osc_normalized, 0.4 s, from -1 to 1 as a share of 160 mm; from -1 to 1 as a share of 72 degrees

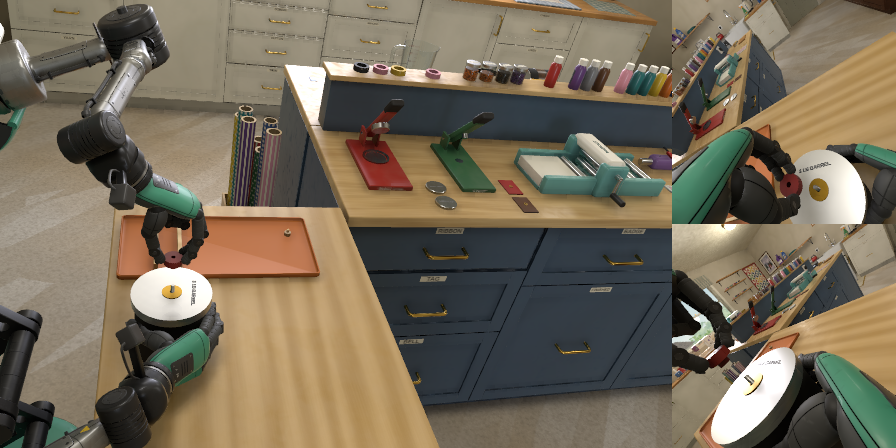R 398 -86 929, -24 94 -25, 97 25 1, 96, tips 15 -13 122, 21 111 122, 4 108 126, -12 107 122, -28 101 103. L 399 -61 1037, 0 0 -100, -97 -25 0, 21, tips 15 -27 124, 24 -62 126, 6 -63 125, -10 -42 59, -22 -41 53. Camera 398 -789 1622, 26 79 -56, 97 -19 17

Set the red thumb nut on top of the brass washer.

[0.000, 0.000, 0.000, 0.000, 0.000, 0.000, -0.92, 0.000, 0.000, 0.000, 0.000, 0.000, 0.000, 0.000, 0.000, 0.000, 0.000, 0.000, 0.000, 0.000, 0.000, 0.000, 0.009, -0.085, -0.090, 0.002, 0.003, 0.080, 0.87, 0.000, 0.000, 0.000, 0.000, 0.000, 0.000, 0.000, 0.000, 0.000, 0.000, 0.000, 0.000, 0.000, 0.000, 0.000]
